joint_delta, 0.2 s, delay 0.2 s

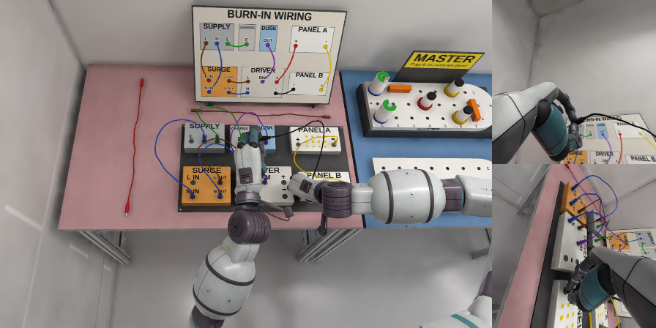R joints 80 57 -96 127 29 -70 31, 552 -199 63, 18 -45 -87, 74 65 -18, 0, tips 20 45 152, 33 62 154, 9 70 154. L joints 23 12 -30 126 -28 -39 62, 661 -31 305, 80 -44 -41, -54 -22 -81, 0, tips 27 -44 133, 31 -69 135, 9 -56 79. Torso joints 552. Base. Camera 216 198 1201, 38 -18 -91, -28 -96 7

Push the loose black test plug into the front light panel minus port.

R497500499497497503500499t499508497i500500500m500493497 L501500500500500500500500t502490496i500511492m500500500
